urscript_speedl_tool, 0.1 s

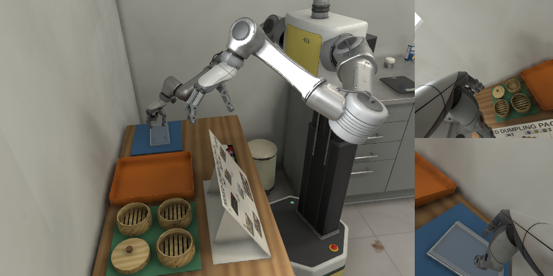R -314 841 1437, 1 100 0, -99 1 -17, 29, tips 14 20 134, 17 82 135, 7 47 80, -11 43 71. L -16 439 813, 0 100 0, 92 0 38, 104, tips 9 10 133, 25 -112 135, 7 -113 135, -11 -113 131. Base. Camera 1769, -3 55 84, 100 6 0

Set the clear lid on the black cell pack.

speedl(in_tool([-0.006, -0.002, 0.015, 0.00, 0.00, 0.00]), a=5) # right
rq_move(185) # right
set_thumb([0.000, 0.000, 0.000]) # right
set_index([0.000, 0.000, 0.000]) # right
set_middle([0.000, 0.000, 0.000]) # right
set_ring([0.000, 0.000, 0.000]) # right
speedl(in_tool([-0.001, 0.005, -0.002, 0.00, 0.00, 0.00]), a=5) # left
rq_move(0) # left
set_thumb([0.000, 0.000, 0.000]) # left
set_index([0.000, 0.000, 0.000]) # left
set_middle([0.000, 0.000, 0.000]) # left
set_ring([0.000, 0.000, 0.000]) # left
set_base([0.000, 0.000, 0.00])
